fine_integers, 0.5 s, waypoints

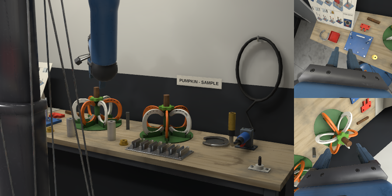R 518 53 223, 42 24 -87, 45 78 43, 80. L 372 417 320, 46 32 -83, 4 -94 -34, 28. Base. Camera -1178 -846 544, 91 35 -21, 36 -93 -1
51819,5276,22329,7782,26307,5128,7951,37206,41666,32006,-27130,578,-6762,2819,0,0,0

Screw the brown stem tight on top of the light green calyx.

46642,2065,24074,1085,26989,3868,7950,37211,41663,32003,-27127,577,-6761,2819,2,-2,1
